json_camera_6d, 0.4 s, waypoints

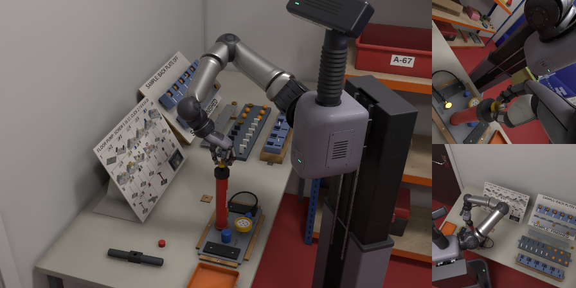R 19 54 1525, -1 86 52, 99 9 -12, 17, tips 13 23 105, 20 52 105, 6 53 106, -8 36 48. Base. Camera 1126, 0 -85 -53
{"arm": {"position": [0.019, 0.054, 1.525], "rotation": [0.153, -0.508, 0.848, 0.988, 0.091, -0.124], "gripper": 0.017, "thumb": [0.013, 0.023, 0.105], "index": [0.020, 0.052, 0.105], "middle": [0.006, 0.053, 0.106], "ring": [-0.008, 0.036, 0.048]}, "base": [0.000, 0.000, 0.000]}

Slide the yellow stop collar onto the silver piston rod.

{"arm": {"position": [0.018, 0.068, 1.534], "rotation": [0.153, -0.508, 0.848, 0.988, 0.089, -0.125], "gripper": 0.003, "thumb": [0.014, 0.031, 0.103], "index": [0.020, 0.049, 0.104], "middle": [0.005, 0.049, 0.104], "ring": [-0.008, 0.036, 0.048]}, "base": [0.000, 0.000, 0.000]}
